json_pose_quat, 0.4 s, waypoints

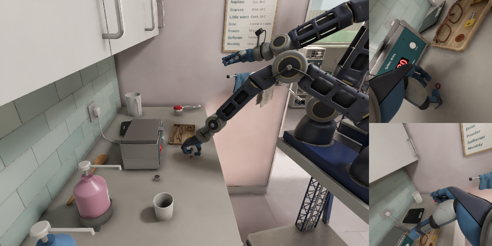R 525 -363 415, 93 -10 -36, -14 -99 -8, 81, tips 13 -10 103, 18 89 104, 3 90 105, -11 90 102. L 709 -264 14, 0 0 -100, -87 50 0, 16, tips 14 -20 90, 14 -60 92, 5 -37 62, -8 -34 55. Camera 912 493 562, -20 -88 -44, -98 22 0
{"right": {"position": [0.525, -0.363, 0.415], "rotation": [0.006, 0.820, -0.083, 0.566], "gripper": 0.081, "thumb": [0.013, -0.010, 0.103], "index": [0.018, 0.089, 0.104], "middle": [0.003, 0.090, 0.105], "ring": [-0.011, 0.090, 0.102]}, "left": {"position": [0.709, -0.264, 0.014], "rotation": [0.001, -0.501, 0.866, 0.001], "gripper": 0.016, "thumb": [0.014, -0.020, 0.090], "index": [0.014, -0.060, 0.092], "middle": [0.005, -0.037, 0.062], "ring": [-0.008, -0.034, 0.055]}}

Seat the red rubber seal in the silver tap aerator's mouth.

{"right": {"rotation": [0.006, 0.820, -0.083, 0.567]}, "left": {"position": [0.711, -0.265, -0.004], "rotation": [0.001, -0.501, 0.866, 0.000], "thumb": [0.014, -0.019, 0.091]}}
